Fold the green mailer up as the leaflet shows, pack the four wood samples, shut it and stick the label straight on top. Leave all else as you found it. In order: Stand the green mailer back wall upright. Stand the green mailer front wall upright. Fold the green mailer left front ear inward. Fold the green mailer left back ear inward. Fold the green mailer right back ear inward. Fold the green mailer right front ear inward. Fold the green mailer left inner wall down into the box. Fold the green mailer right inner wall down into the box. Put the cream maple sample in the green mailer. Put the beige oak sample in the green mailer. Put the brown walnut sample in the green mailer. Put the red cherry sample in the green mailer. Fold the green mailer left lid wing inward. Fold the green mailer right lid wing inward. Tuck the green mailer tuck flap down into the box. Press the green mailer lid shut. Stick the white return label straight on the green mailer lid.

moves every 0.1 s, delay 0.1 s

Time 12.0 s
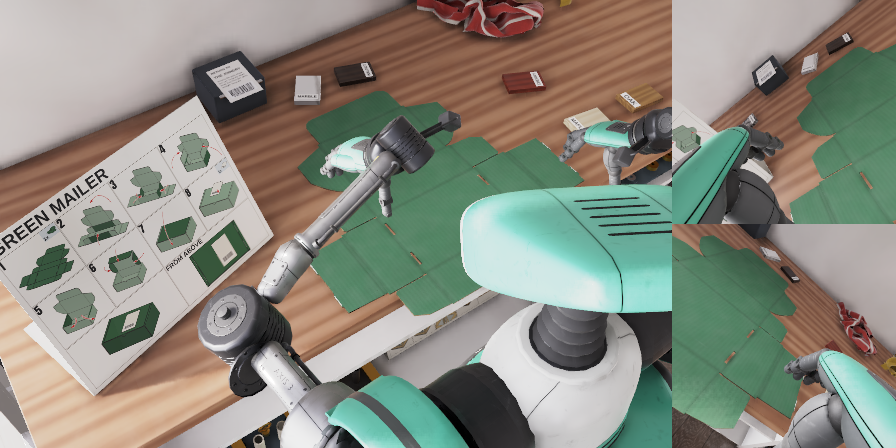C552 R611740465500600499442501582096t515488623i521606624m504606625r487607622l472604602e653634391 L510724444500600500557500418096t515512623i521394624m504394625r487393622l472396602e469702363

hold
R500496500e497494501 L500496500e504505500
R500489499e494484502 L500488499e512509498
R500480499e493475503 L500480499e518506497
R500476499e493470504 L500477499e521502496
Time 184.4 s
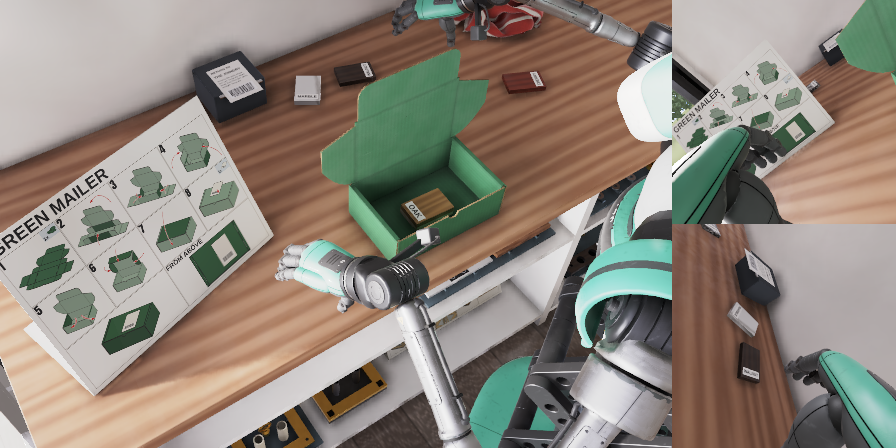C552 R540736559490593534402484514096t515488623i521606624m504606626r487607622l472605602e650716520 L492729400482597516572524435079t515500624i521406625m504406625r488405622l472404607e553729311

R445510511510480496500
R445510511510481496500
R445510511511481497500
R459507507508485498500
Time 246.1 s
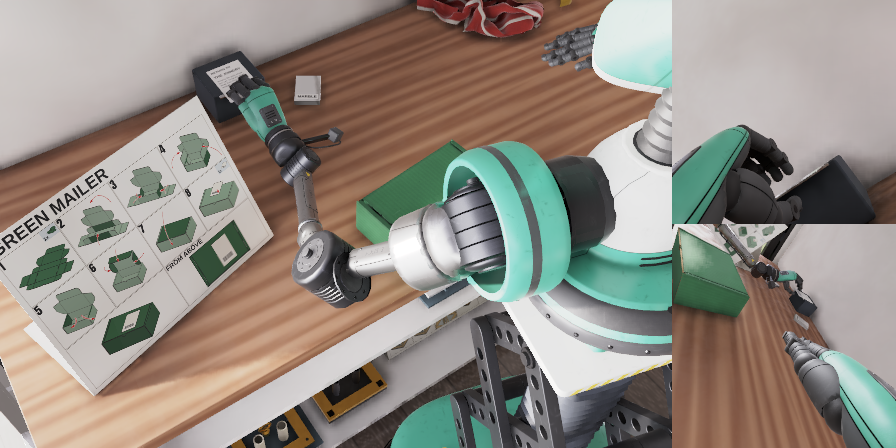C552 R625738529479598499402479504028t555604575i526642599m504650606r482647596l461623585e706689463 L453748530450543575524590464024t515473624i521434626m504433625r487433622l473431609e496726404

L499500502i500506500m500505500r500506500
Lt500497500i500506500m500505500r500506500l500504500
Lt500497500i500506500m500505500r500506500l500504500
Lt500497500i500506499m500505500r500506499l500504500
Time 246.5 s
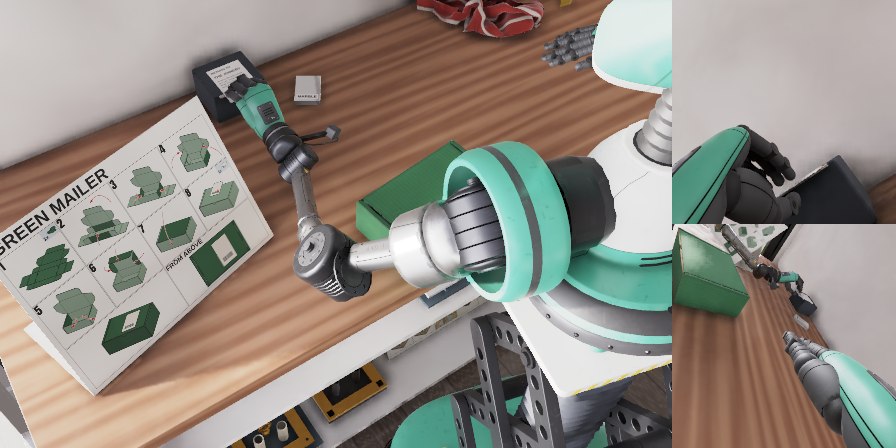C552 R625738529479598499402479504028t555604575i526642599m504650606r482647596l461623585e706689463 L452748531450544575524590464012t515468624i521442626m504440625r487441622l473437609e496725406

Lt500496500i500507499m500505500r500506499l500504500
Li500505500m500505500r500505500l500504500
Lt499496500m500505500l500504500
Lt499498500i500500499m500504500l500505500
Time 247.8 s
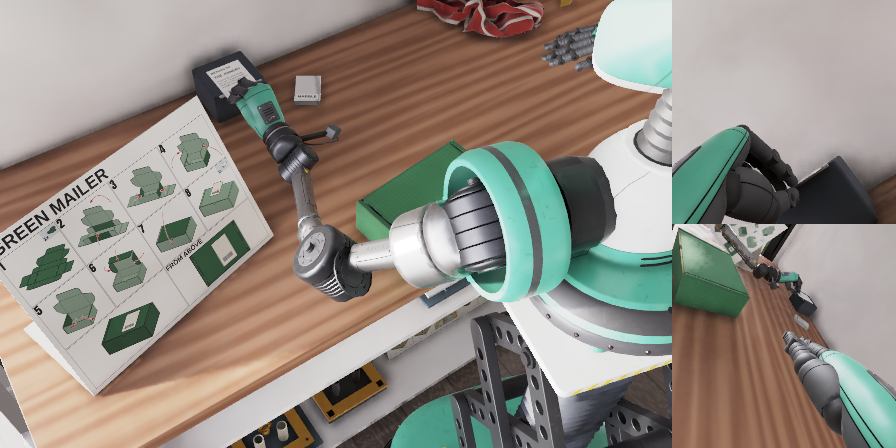C552 R625738529479598499402479504028t555604575i526643598m504650606r482647596l461623585e706689463 L453748531450543575524590464000t515463624i521450625m504449625r487451622l473451609e496725406

L505491491
L508489488
L508482488
L508472489
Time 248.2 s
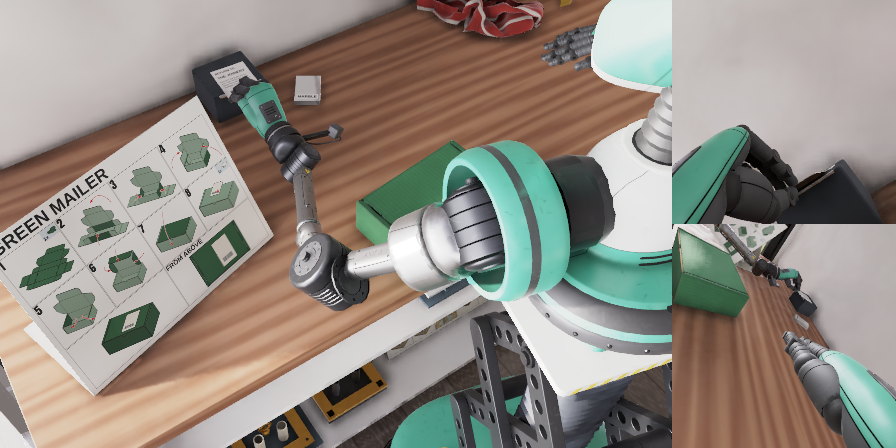C552 R625738529479598499402479504028t555604575i526643598m504650606r482647596l461623585e706689463 L454745528450544575524590464000t515462624i521450625m504449625r488453622l473451609e495726401

Rm500503496 L508464489
L509459488
Ri500502498 L509456487t501495498m500502499
L509456486e484484483
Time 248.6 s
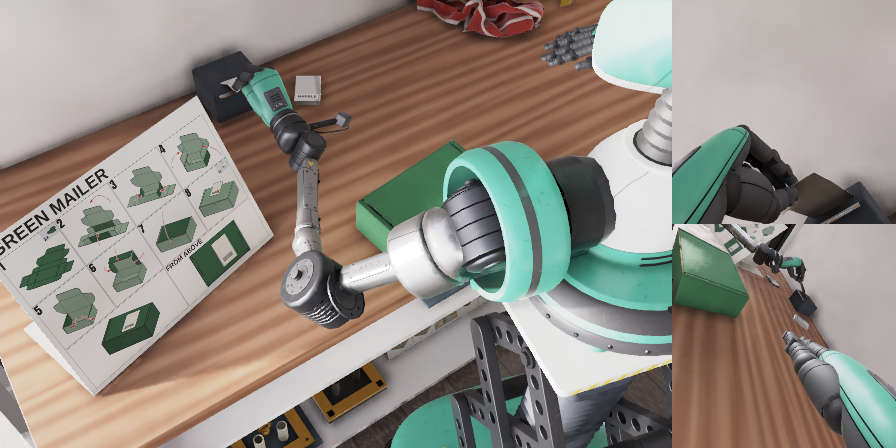C552 R625738529479598499402479504028t555604575i526643598m504650606r482647596l461623585e706689463 L458731523450544575525590464000t515461624i521450625m504448625r488454622l473451609e491724393

Ri500502497 L508465489
L504482494
Ri500499500
Ri500499501
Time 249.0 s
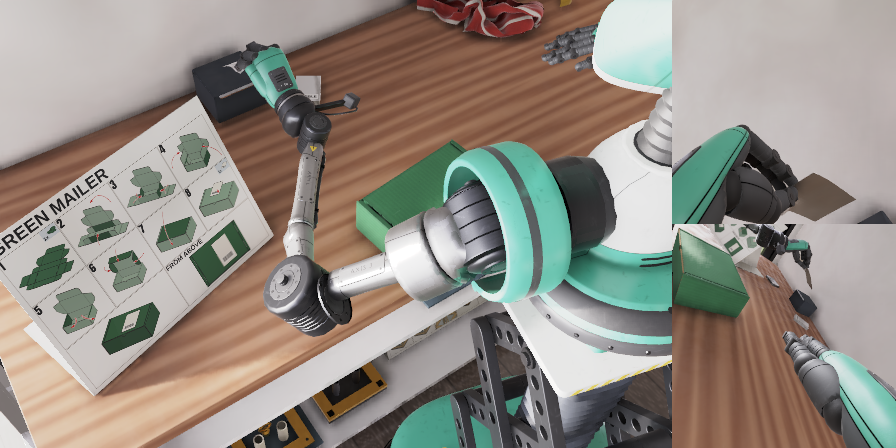C552 R625738528479598499402479504029t555604575i527645595m504650606r482647596l461623585e706689463 L461717518450544575524590464000t515462624i521450625m504449625r488454621l473451609e486719388

hold
B498499501
B492494505
B482488510
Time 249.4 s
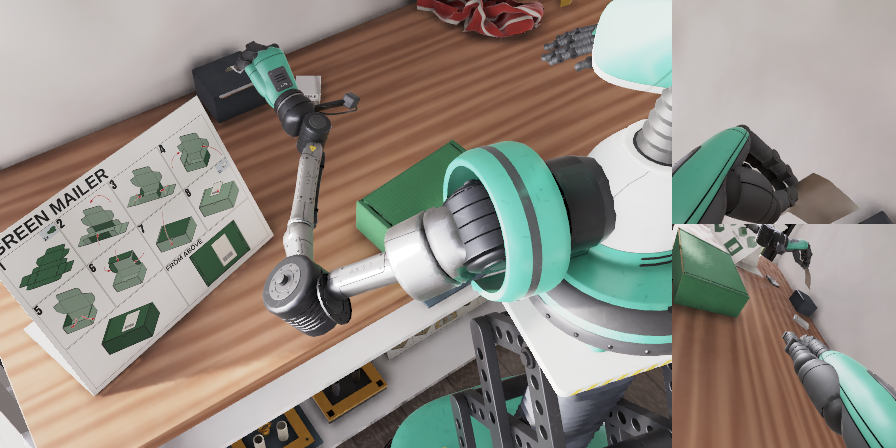C552 R625738529479598499402479504028t555604575i526644596m504650606r482647596l461623585e706689463 L461717518450544575525590464000t515462624i521450625m504449625r488454621l473451609e487719387

B473481516
B466476520
B461472523
B459472524
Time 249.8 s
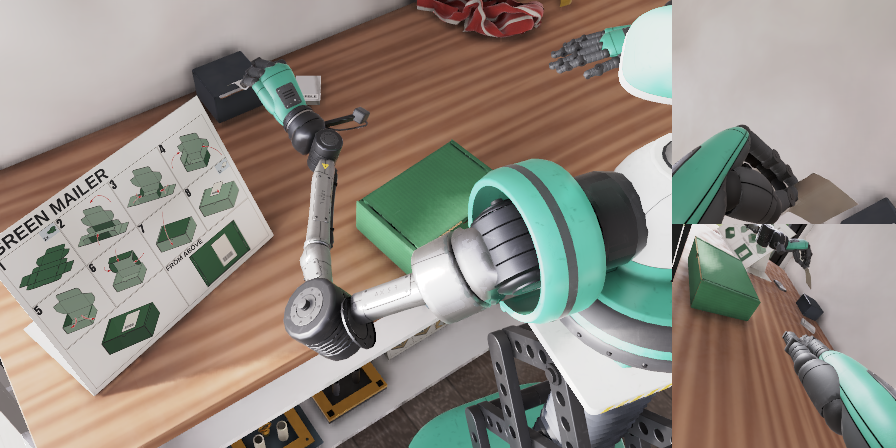C552 R629738522479598498402479500028t555604575i526644596m504650606r482647596l461623585e713689460 L465718505447544573526590465000t515462624i521450625m504449625r488454621l473451609e497719375

B460472524
B464475522
B470479518
B478485513
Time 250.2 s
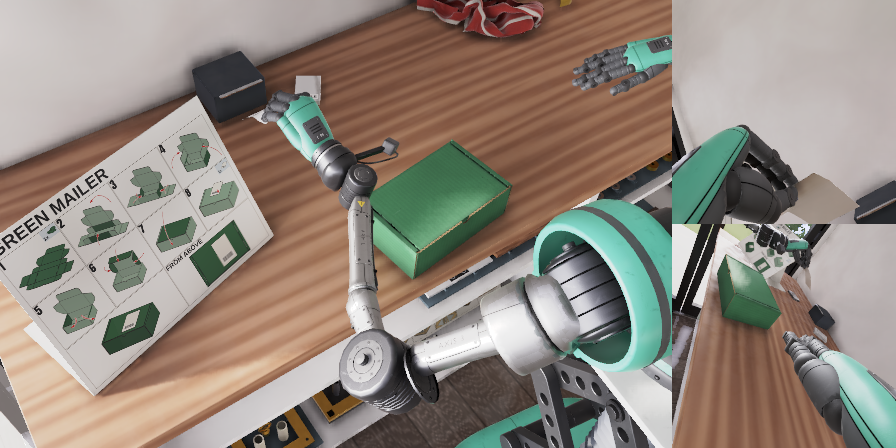C552 R637737511479598497403479493028t555604575i526644596m504650606r482647596l461623585e725689456 L475717482442543569528590467000t515462624i521450625m504449625r488454621l473451609e516719356

B488491507
B494495505
B493492509
B485485518
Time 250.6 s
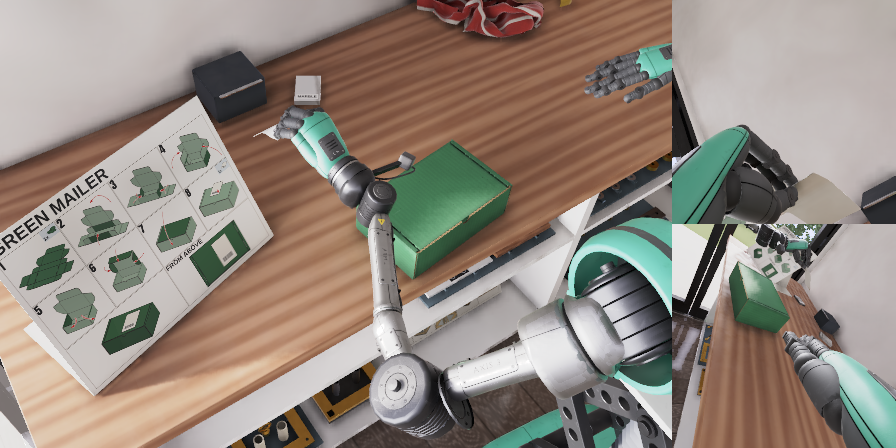C552 R641737508479598496403479490028t555604575i526644596m504650606r482647596l461623585e730689454 L480717474440543567529590468000t515462624i521450625m504449625r488454621l473451609e523719349

Lt502494498i500503499m500502498 B477476527
B472471532
B472470532
B475475528
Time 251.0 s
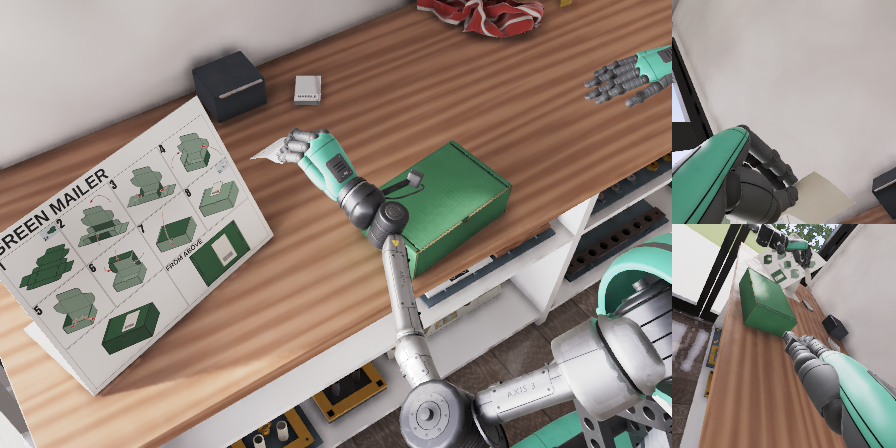C552 R642738504480598495404479483028t555604575i526644596m504650606r482647596l461623585e735689458 L484717460436544563532590470000t515462624i521450625m504449624r488454621l473451609e537719337

B482481522
B491490512
B497494508
B497488516
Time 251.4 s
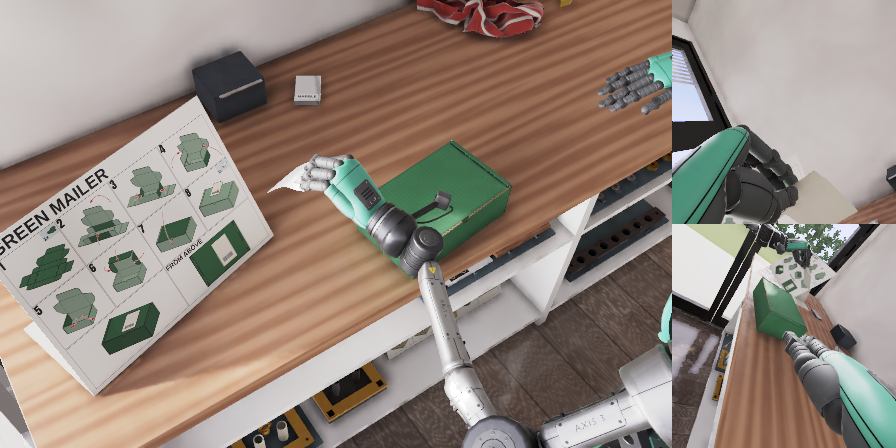C552 R645737501479598493405479477028t555604575i526644596m504650606r482647596l461623585e741689461 L491717446431543558533590472000t516461624i521450625m504449624r488454621l473451609e551719328

B494476531
B492467540
B492466540
B493473532
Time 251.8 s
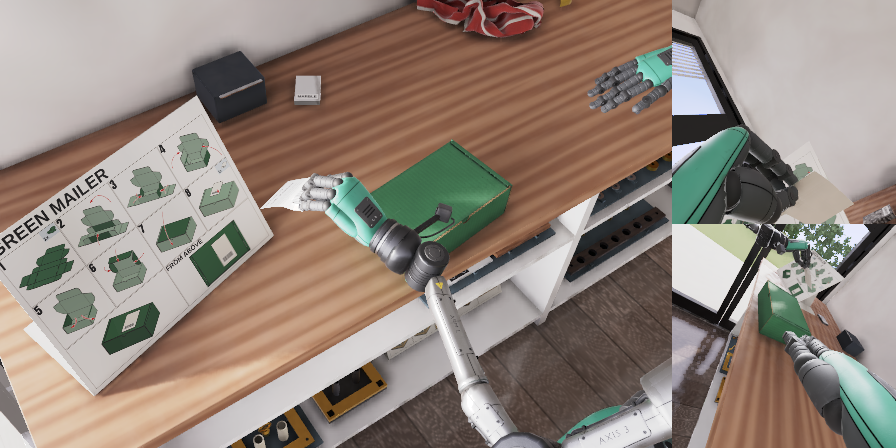C552 R641738503481598492407479470028t555604575i526644596m504650606r482647596l461623585e741689470 L491718436427544553536590475000t516461624i521450625m504449624r488454621l473451609e562719323

B496486518
B503492510
B512485516
B521472530
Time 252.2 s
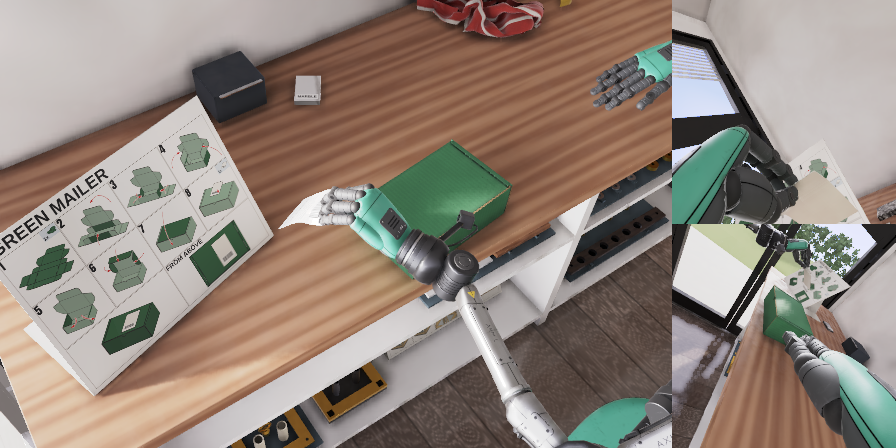C552 R641738505481598491409479464028t555604575i526644596m504650606r482647596l461623585e742689479 L496717429424543548537590477000t516461624i521450625m504449624r488454621l473451609e573719320

Li499505498m501501500 B526463538
B526461538
B521467531
B513481519
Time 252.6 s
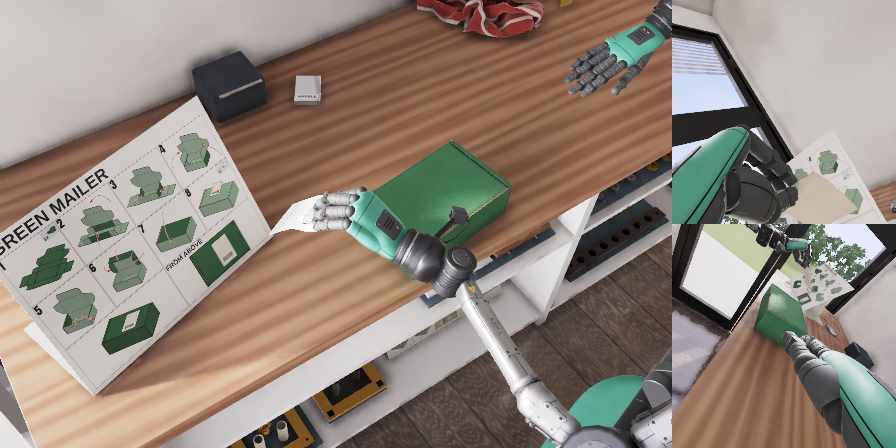C552 R631738519482598488413479455028t555604575i527644596m504650606r482647596l461623585e734689502 L494717428419544540539590480000t515462624i521450625m504449624r488454621l473451609e581719327

hold
hold
hold
hold
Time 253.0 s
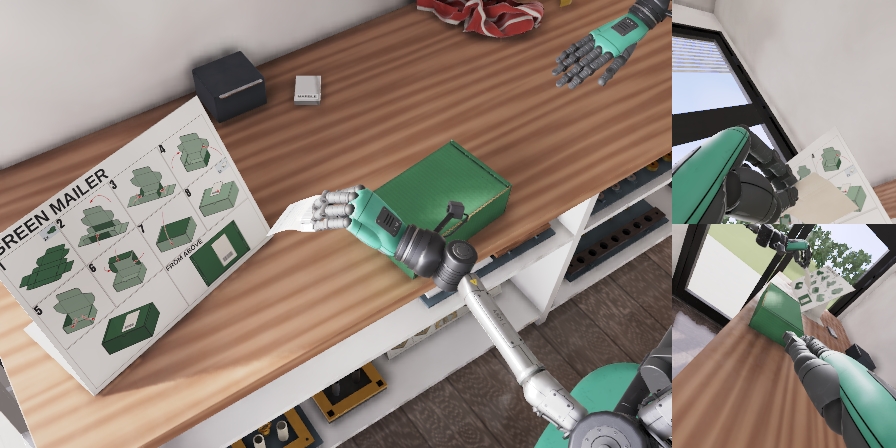C552 R627738522483598488415479452028t555604575i527644596m504650606r482647596l461623585e731689509 L493718427418544537540590482000t515462624i520450625m505449625r488454621l473451609e584719330

hold
hold
hold
hold
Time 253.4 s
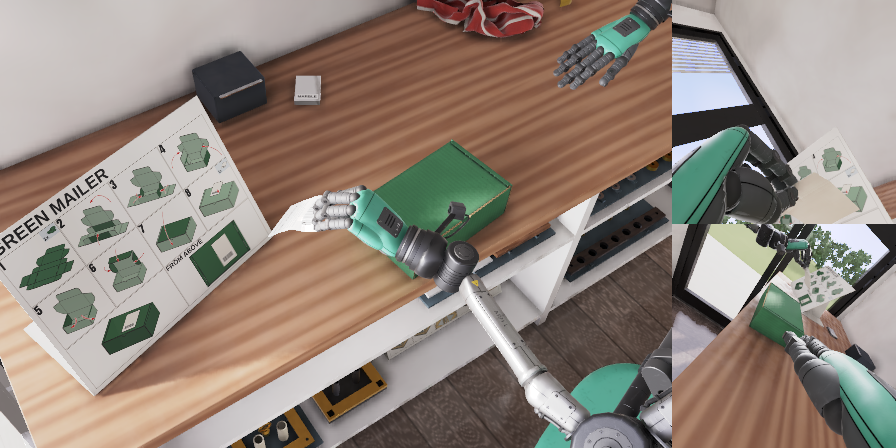C552 R627738523482598488415479452028t555604575i527644596m504650606r482647596l461623585e731689509 L494717428418544537540590482000t515462624i520450625m505449625r488454621l473451609e584719330

hold
hold
R495502496496505516500 L510501506500502500500
R490504490493510530500 L520503511500503500500
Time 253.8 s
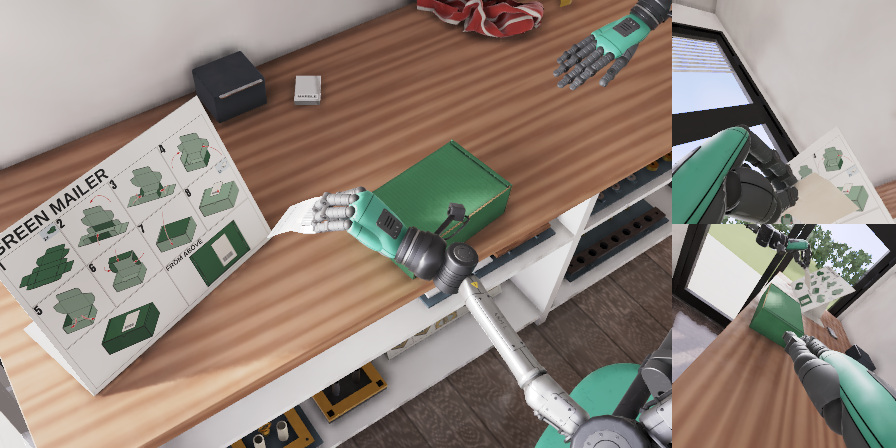C552 R627738522482598488415479452028t555604575i527644596m504650606r482647596l461623585e731689509 L493717427418544538540590482000t515462624i520450625m505449625r488454621l473451609e584719330

R488506487492516533500 L527503513500504500500
R484506486491520530500 L528502514500505500500
R477509483491523522500 L533504518499506500500e504504498
R470511479490526514500 L540506522499507501500e505505500
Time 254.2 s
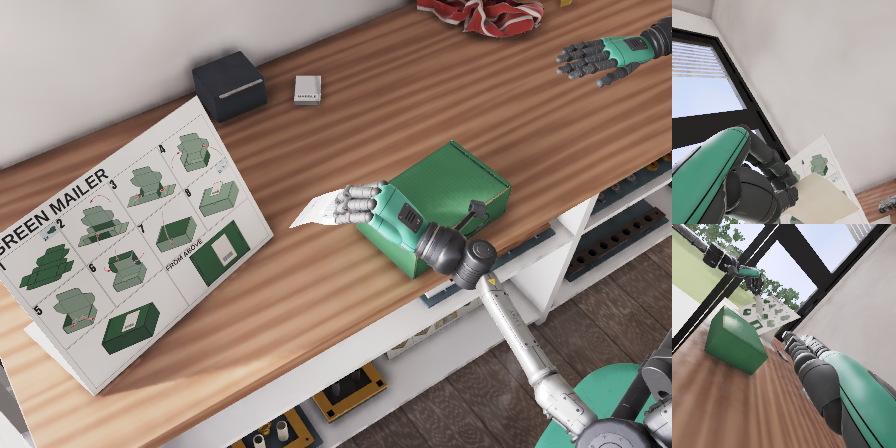C552 R620738517440579486425439474028t555604575i527644596m504650606r482647595l461623585e740692504 L504718432421544542539590480000t515462624i520450625m505449625r488454621l473451609e586721329

R467510477489524506500 L546508525500508501500e507508501
R465508476489520499500 L549507526500509500500i500503499m500502499e508510504
R462507474489516495500 L550507527499509500500e509511506
R461506474488513493500 L549507527499509500500e509511508
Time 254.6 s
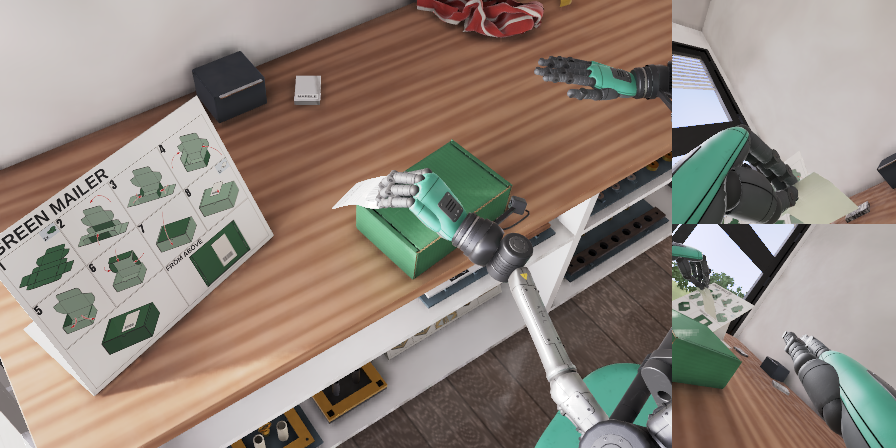C552 R606743508430571497429430509028t555604575i527644596m504650606r482647596l461623585e738708499 L523721443425543550536590475000t515462624i521450625m505449625r488454621l473451609e589724329

R465504478491505489500e463503513 L542506523500507500500e507510508
R471503483495496485500e462482524 L534505518500506500500
R476502487498491483500e462472526 L528503515500505500500
R481501490503486484500e465470522 L522503512500504500500
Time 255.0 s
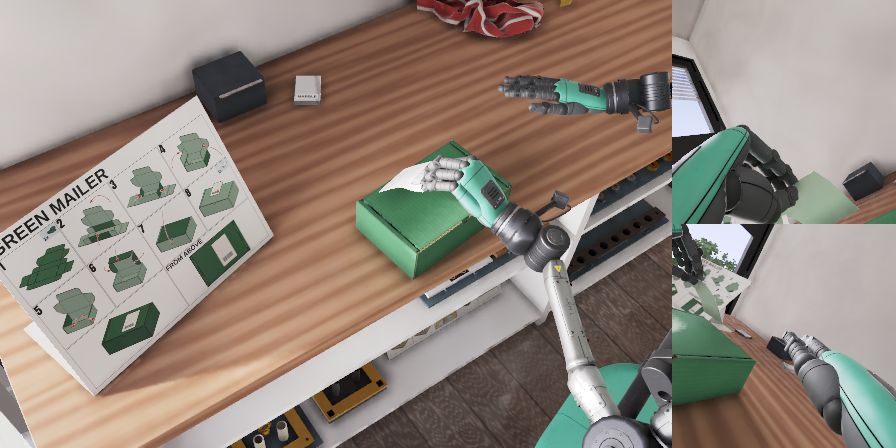C552 R592745499442581493420444522029t555604575i527644596m504650606r482647596l461623585e723710503 L541724453431544558532590471000t516462624i521450625m504449624r488454621l473451609e592728332

R487500492507480486500e468466519 L515502508500503500500
R490499494509477488500 L512501506500503500500
R489499496511475488500 L512501506500503500500
R488500495512473487500 L512502507
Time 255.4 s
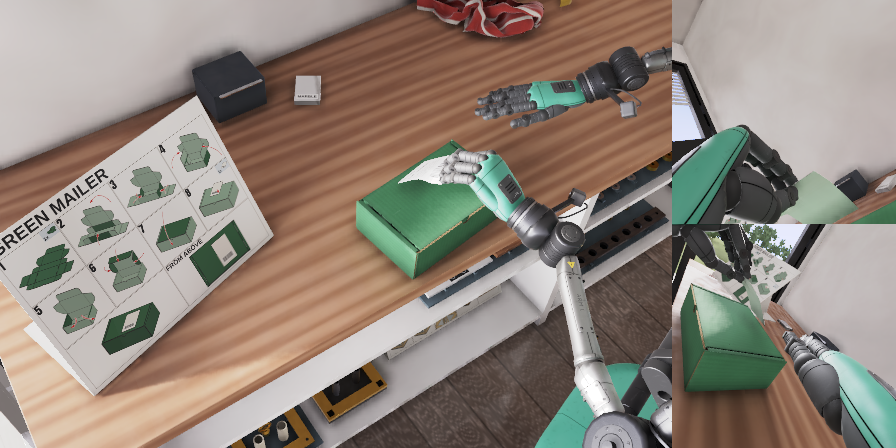C552 R586747495463592488407462496029t555604575i527644596m504650606r482647596l461623585e709697512 L549725457434544561531590469000t516462624i521450625m504449624r488454621l473451609e594730334

R490499493509477490500 L509501505500502500500
R495499495504488495500 L505500502
L502500500
hold
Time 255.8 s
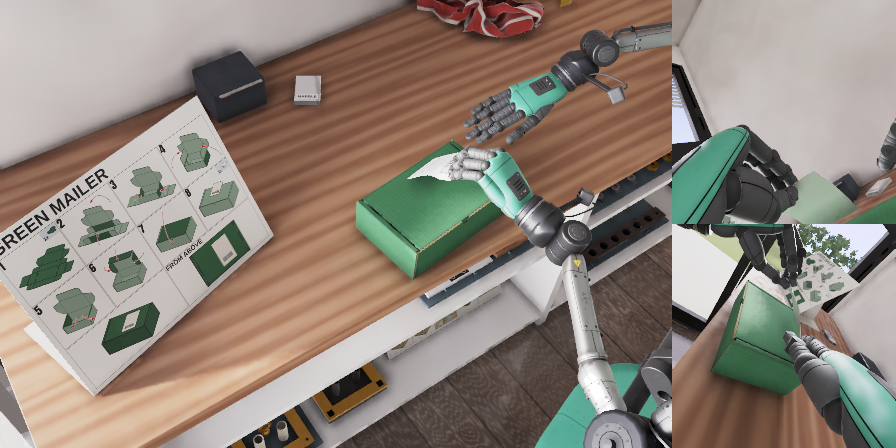C552 R583747493480598491409478464029t555604575i527644596m504650606r482647596l461623585e697693512 L553725459435544563530590468000t516462624i521450625m504449624r488454621l473451609e595731335

hold
hold
hold
R501500500
L500499500
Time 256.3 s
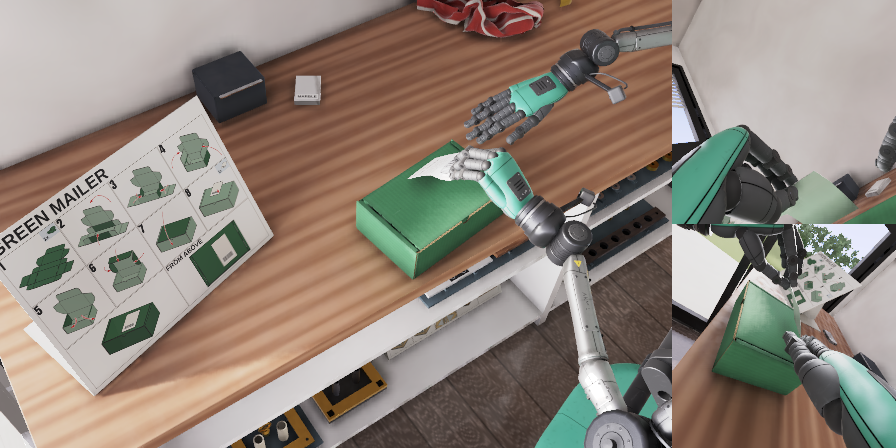C552 R583747493479597491409478464029t555604575i527644596m504650606r482647596l461623585e697693512 L553725459435544563530590468000t516462624i521450625m504449624r488454621l473451609e595731335

hold
hold
hold
L498507501500503500500
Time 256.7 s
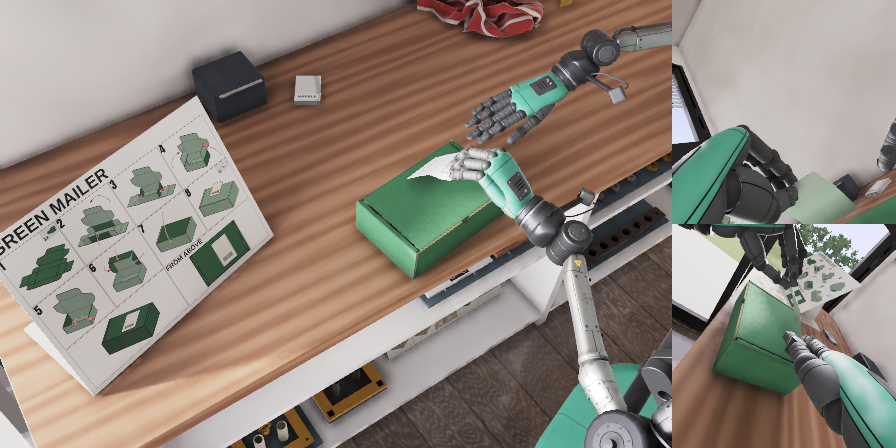C552 R583747493479597491409478464029t555604575i527644596m504651606r482647596l461623585e697693512 L553725459435544563530590468000t516462624i521450625m504449624r488454621l473451609e595731335

L498514501500506500500
L501518498500505500500
R498500499 L504519495
R489502492 L505517494500501500500
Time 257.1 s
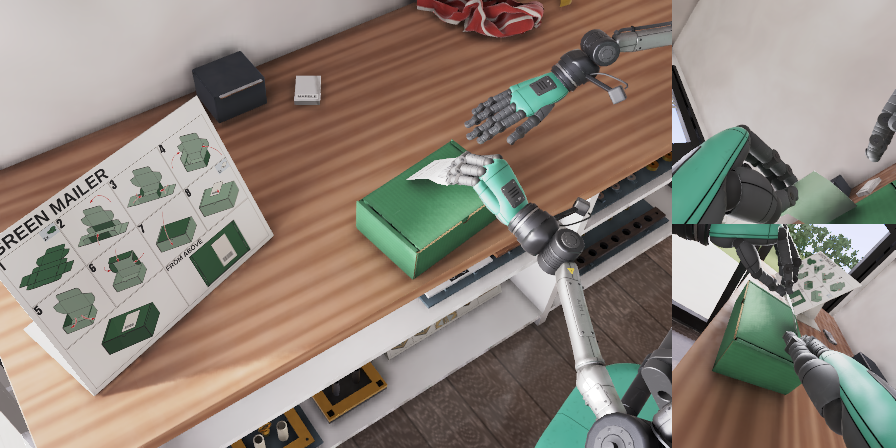C552 R583747493479597491409478464029t555604575i527644596m504651606r482647596l461623585e697693512 L553730460439543566528590467000t516462624i521450625m504449624r488454621l473451609e595731334

R479504484 L505515494
R472506480 L504513495
R472506480 L503512495
R483504487 L502507497
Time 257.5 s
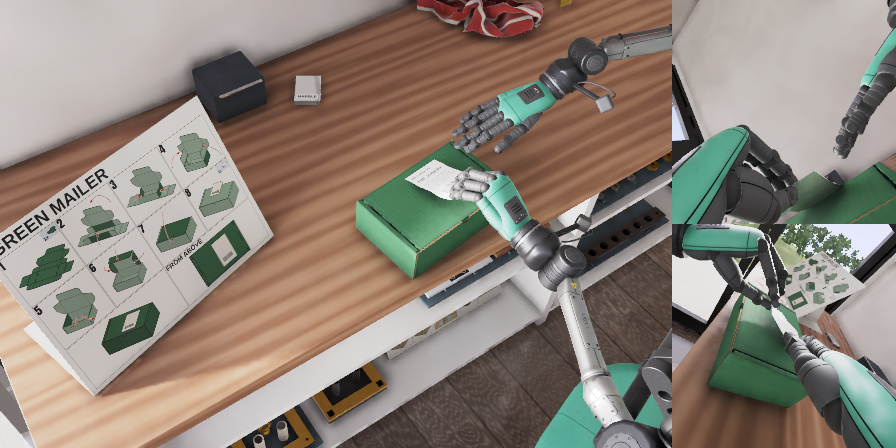C552 R576749487480598491409478464029t555604575i527644596m504651606r482647596l461623585e689695510 L555737457439543567528590467000t516462624i521450625m504449624r488454621l473451609e597732331

hold
hold
R501499500
hold
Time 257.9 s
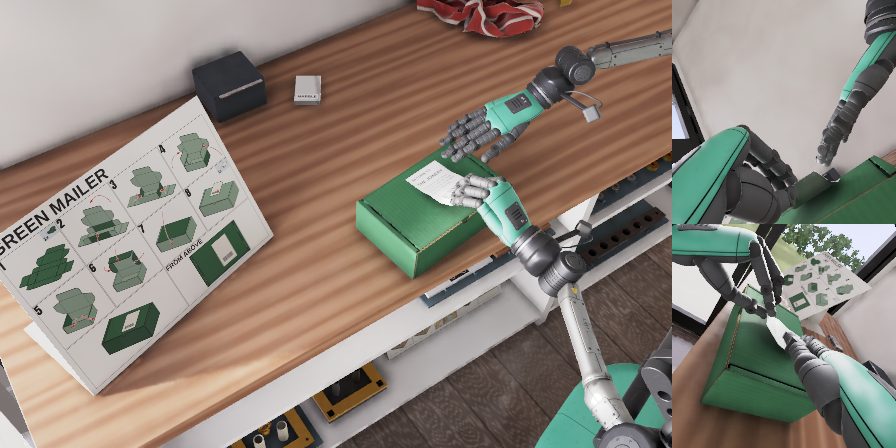C552 R571750484480598492409478464029t555604575i527644596m504651606r482647596l461623585e685695509 L555739456439543567528590467000t516462624i521450625m504449624r488454621l473451609e598732331

hold
hold
L500499500
hold
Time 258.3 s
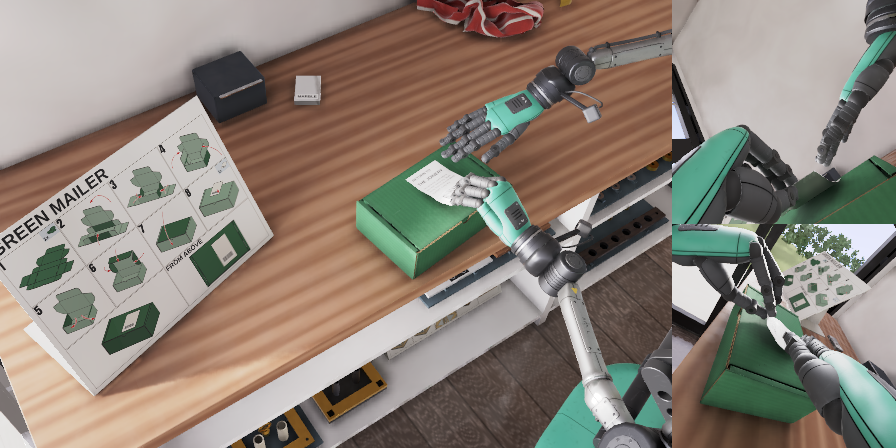C552 R571750484479597492409478464029t555604575i527644596m504651606r482647596l461623585e685695509 L555739456439543567528590467000t516462624i521450625m504449624r488454621l473451609e598732331

hold
hold
R493504495 L500503499
R486508489 L501506498
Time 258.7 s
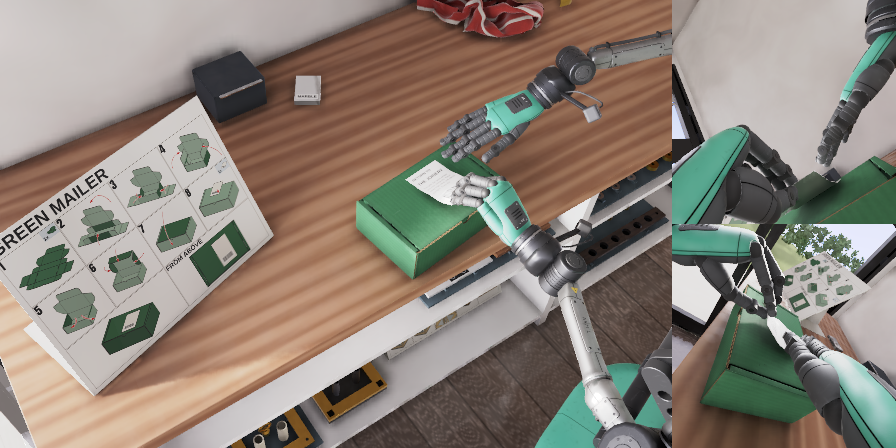C552 R571750484479597492409478464029t555604575i527644596m504651606r482647596l461623585e685695509 L555738456439543567528590467000t516462624i521450625m504449624r488454621l473451609e598732331

R483510486 L502507497
R485509487 L502506497
R491511491e489503494 L501504498
R496514496e494504496
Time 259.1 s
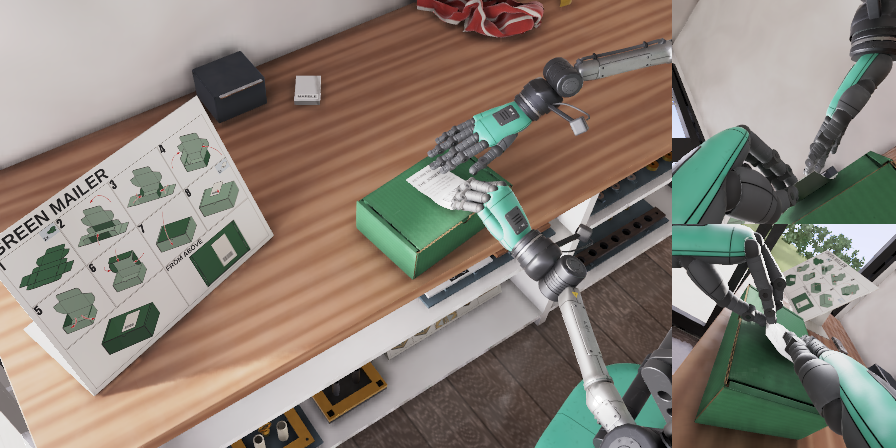C552 R565753479480598491409478464029t555604575i527644596m504651606r482647596l461623585e678698505 L556741456439543567528590467000t516462624i521450625m504449624r488454621l473451609e599732330

R499516500e497506496 L501500500
R499516499e498508496
R499517499m500501499e497507496
R500519499i500499501
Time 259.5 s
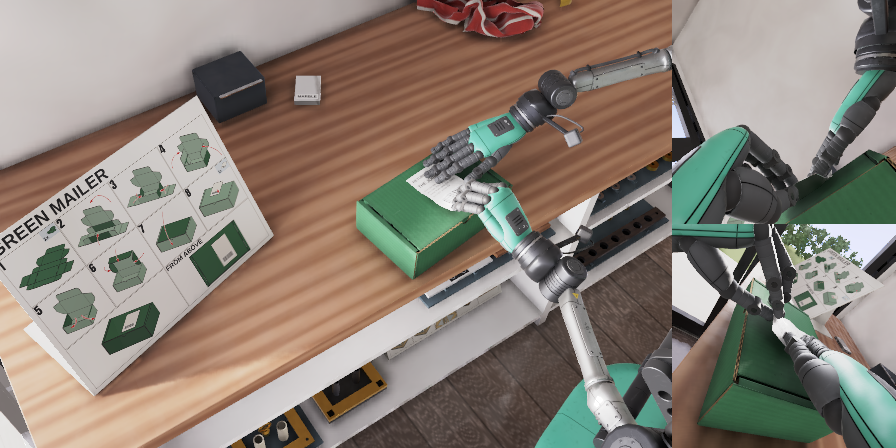C552 R564759478478597491410476464031t555604575i527644596m505655601r482647596l461623585e677700504 L556741456439543567528590467000t516462624i521450625m504449624r488454621l473451609e599732330

R500516499m499496504r500498502
R501514499502499496500t499500501i500497504m499496504r500498502 Li500505498m500501500
R501512499m499495505
Ri501496505r500496504
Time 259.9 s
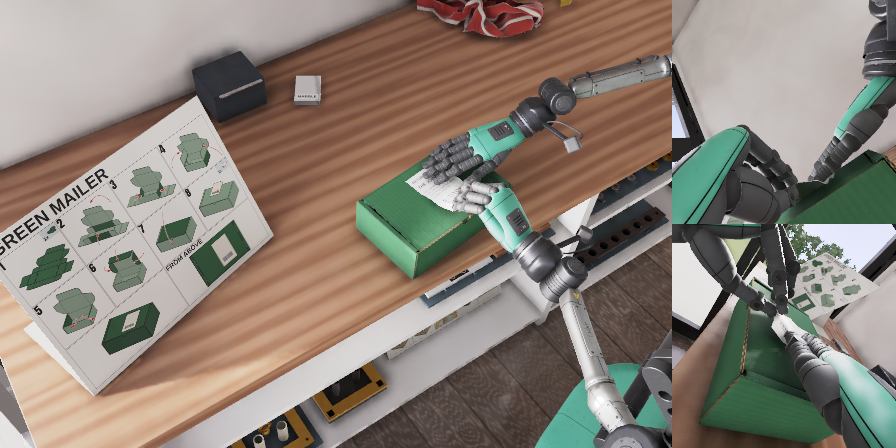C552 R563761478474596490411472464032t555605573i526647593m505657597r482648593l461623585e677702503 L556742455439543567528590467000t516462624i521450625m504450624r488454621l473451609e599732330

R501511499502500494500t500499503i501495506m499493507r500495505 Lt501495499i500503499
Rt501498503i501494507m499493508 Lt500498500i500501500m500500499
Rt501498503i501494508m499492509r500496504 L499499500t500501500i500499500m500499500r500499500l500499500
Rt501498503i501493508m499491510r500496505 Li500498500m500498500r500498500l500498500
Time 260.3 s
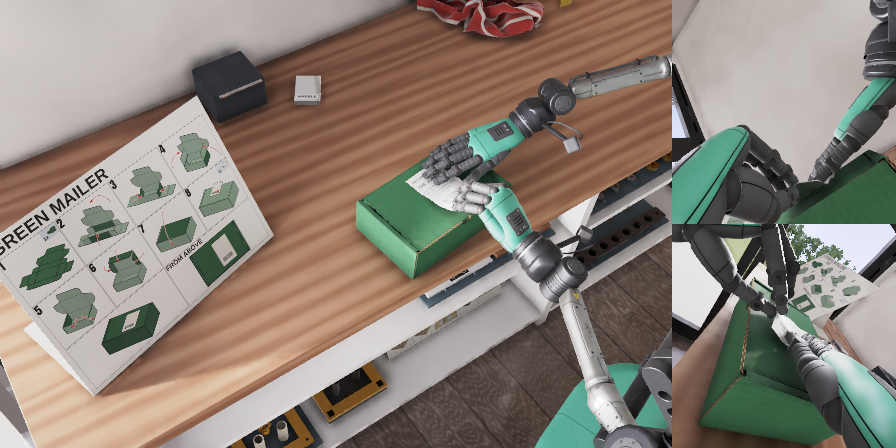C552 R563761478474596490411472464031t554605573i526646594m504656597r482647594l461623585e677702503 L556741455439543567528590467000t516463624i522450625m504450624r488454621l473451609e599732330

Rt502498503i501494507m500491510r501495506 Lt500501500i500497500m500497501r500497500l500497500
Ri501495506m500490511 Lt501501499i500496500m500497500r500497500l500497500
Rt502498502i501494506r501495506 Lt501504499i500492500m500492500r500493500l500495500
Ri501493507m499490511 Lt501504499i500491500r500489500l500489500
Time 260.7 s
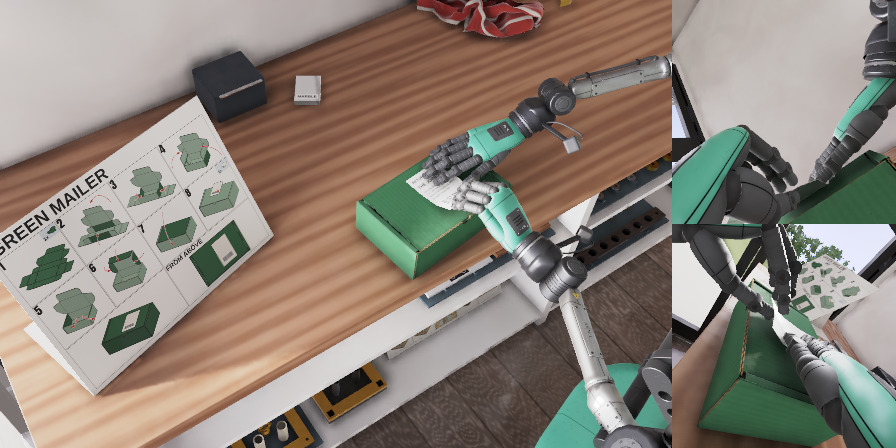C552 R563761478474596490411472464031t555604575i527645595m505655598r482646595l461623585e677702503 L556741455439543567528590467005t515467625i521448625m504447625r488451621l473448609e599732330

Rr500495507 Lt500503499m500494501r500489500
Rt502499500m499490511 Lt500502500l500493500
Ri500493507r500494507
Rt502500499m499492509r501496505
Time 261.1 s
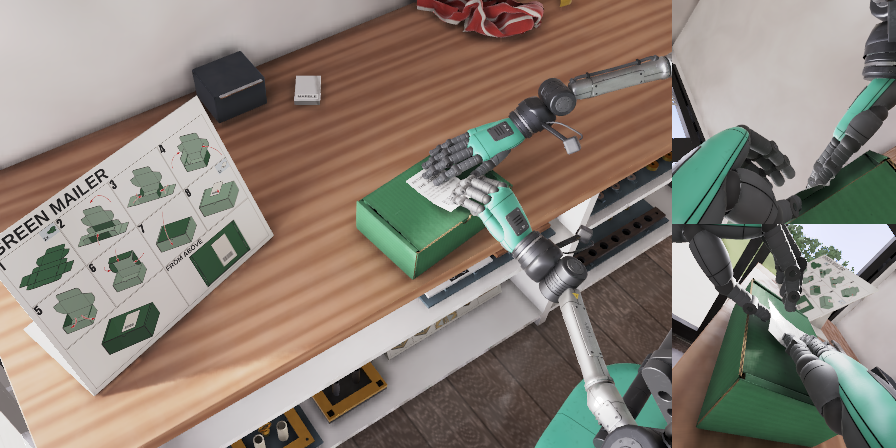C552 R563760478473596490411471464031t555603576i527644596m505655599r482646596l461623585e677702503 L556741455439543567528590467018t515472624i521439625m504440625r488439621l473437609e599732330

Ri500493507 L500500499t500499500l500499500
Rt499501499i500492508m499492509 L504500495t500498499
Ri500492508m499492510r501494506 L508499490t500497499e500494489
Ri500492509 L511499486t500497500e500492486
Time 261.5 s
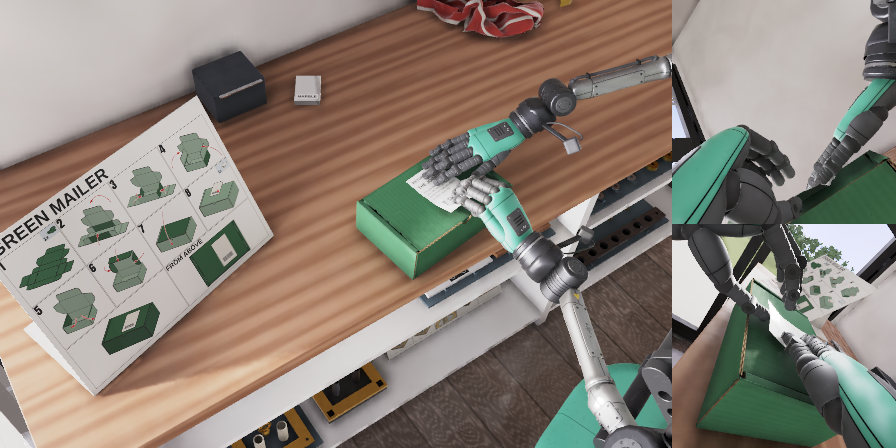C552 R563761478473596490411471464031t557603575i527644596m505655599r482646596l461623585e677702503 L557741455439543567528590467019t515473624i521439625m504439625r488438621l473436609e599732330

Rm498490511 L511500484t500497500
Ri500492509r501494506 L509495477t500497501
R503512501r501494506 L507488469
R503507501m498490511 L503483465
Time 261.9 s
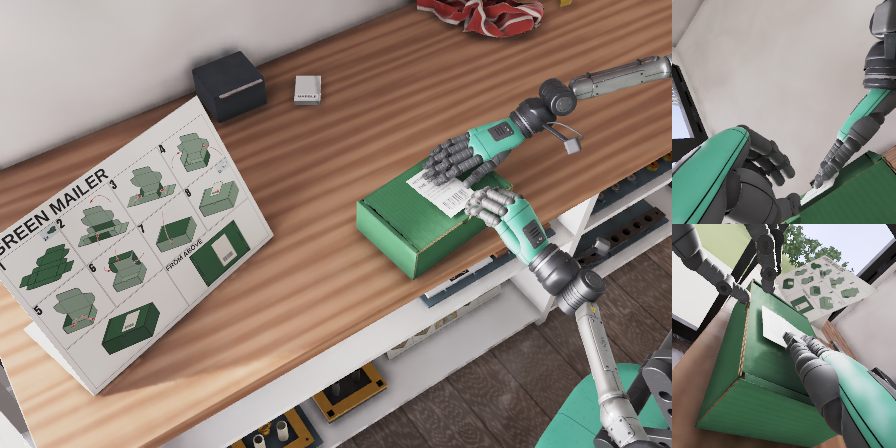C552 R563760478473596490411471464030t555604575i527644597m505655600r482645597l461623585e677702503 L562740447439543567528590467015t515469624i521439625m504439625r488438621l473436609e599728322

R503500500 L498480464
R503493501r501495505 L494478465
R504487500m499489510r501495504 L494478467
R509487492i500495504m500490509r500500501 L495482475
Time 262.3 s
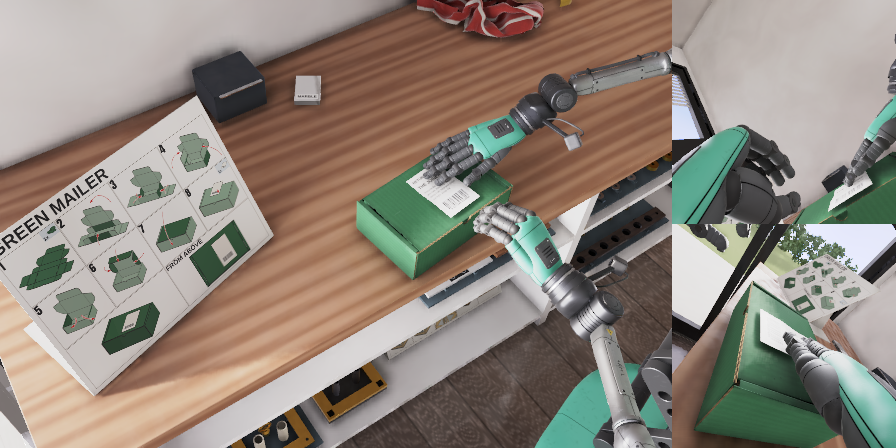C552 R563758477476597491411474464026t555604575i527639602m503651605r483641601l461623585e677700504 L562732431439544567528590467014t515468625i521439625m504439625r488438621l473436609e595711308

R515489483i500503496m501494505r500504497 L497488485
R520495476i500507493r499505496 L498494493
R521500475i500507493m501506494r500503496e512496506
R514508483i500504496m501508492r500502497e507500502
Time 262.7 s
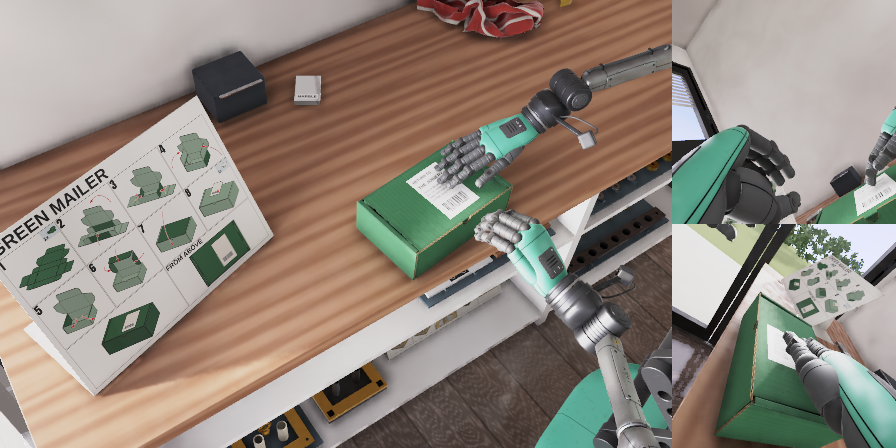C552 R569754471479597492410477464022t555604575i527639601m504642613r483643600l461623585e681697506 L560727423439544566528590466014t515468625i521439625m504439625r488438621l473436609e591697303

R505514494m501508492e501504499
R501518498m500506493
R501517499m500503497
R501512500m500501500
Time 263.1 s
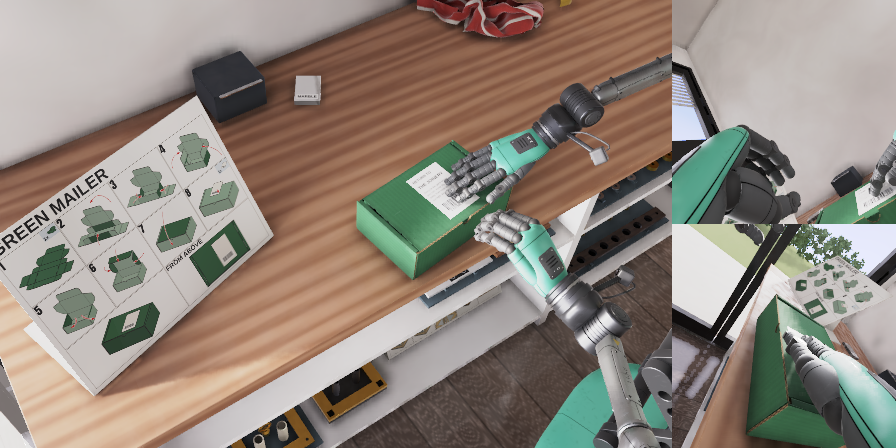C552 R573759467478597492410477464029t555604575i527643597m504653602r483645597l461623585e682698507 L560727423439544566528590467014t515468625i521439625m504439625r488438621l473436609e591698303

Rm500499501
Rm500497504
Rm500496505
Rm501494506r500498503
